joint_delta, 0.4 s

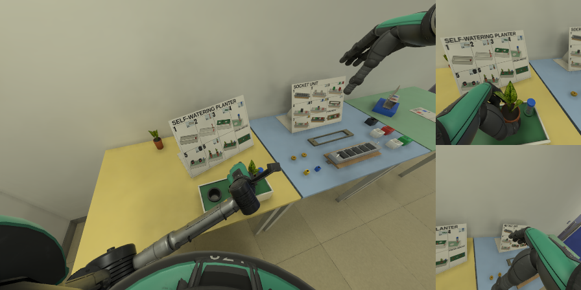R joints 66 70 -33 123 -118 86 -119, 476 -268 514, 29 17 -94, 93 -27 24, 96, tips 15 -12 123, 21 106 124, 4 106 125, -13 107 122, -28 104 102. L joints 10 7 -56 110 -27 -80 101, 395 -89 154, 30 -48 -83, -84 -54 1, 25, tips 14 -18 124, 14 -72 125, 6 -45 63, -10 -42 56, -22 -41 51. Torso joints 389. Base. Head 5 46. Camera 87 8 648, 68 6 -73, 9 -100 0

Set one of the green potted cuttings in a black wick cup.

R500501500501501500500500t500500500 L505499503485496517504485t502478495i503521494m500500500r500500500l500500500 B500500500
